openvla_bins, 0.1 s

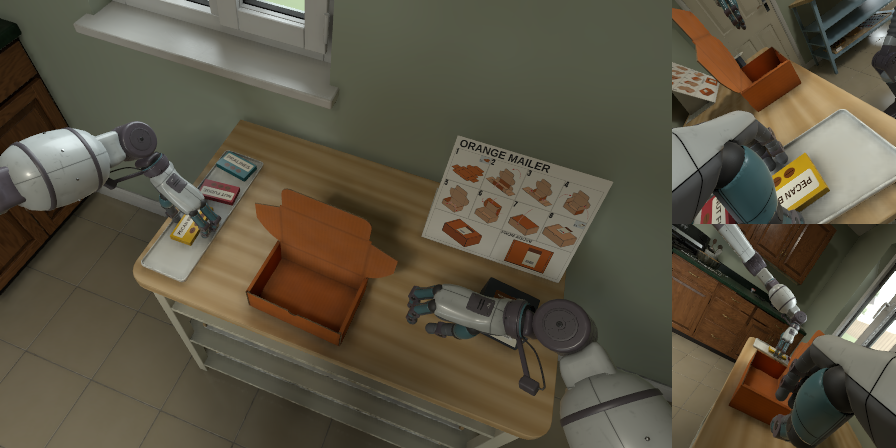R 170 186 871, -38 36 85, -78 -62 -8, 20, tips 21 38 153, 30 78 155, 6 78 155. L -371 -1 1164, -7 56 83, -91 -37 17, 68, tips 21 -14 153, 30 -102 154, 6 -102 154. Base. Camera 1823, 6 -57 -82

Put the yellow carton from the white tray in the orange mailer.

128 128 128 128 128 128 43 128 128 128 128 128 128 128 128 128 128 128 128 128 128 128 144 128 128 128 128 128 128 128 128 128 128 128 128
